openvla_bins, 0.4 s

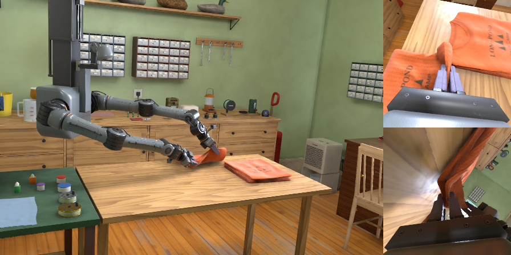R 15 203 2232, 55 33 77, -28 -79 54, 15. L 151 147 2315, 57 67 48, 43 25 -87, 10. Base. Camera 692, 7 -98 -20

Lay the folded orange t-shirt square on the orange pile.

127 129 114 127 128 128 99 128 128 128 128 128 128 14 128 128 128
